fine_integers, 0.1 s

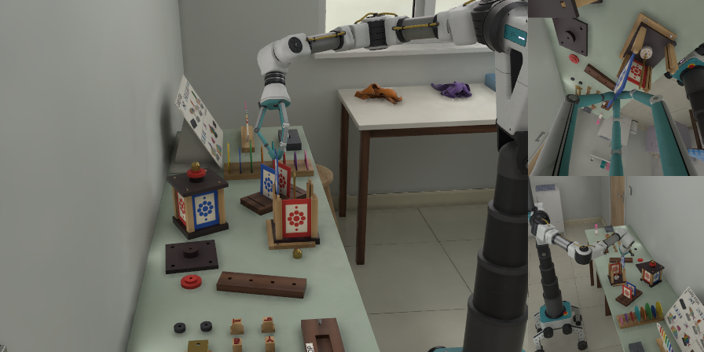R 609 -168 251, 3 60 -80, -100 5 1, 1, tips 0 -8 199, 7 3 199, -4 3 198. Base. Camera 708 1389 872, -4 -92 -40, -100 5 -3
60912,-16821,25089,-17953,19016,6048,84,0,-801,19922,671,294,19852,-396,325,19845,0,0,0

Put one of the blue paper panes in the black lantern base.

60965,-16820,24254,-17953,19013,6043,0,-100,278,19546,439,-326,19674,185,-610,19485,3,-12,0
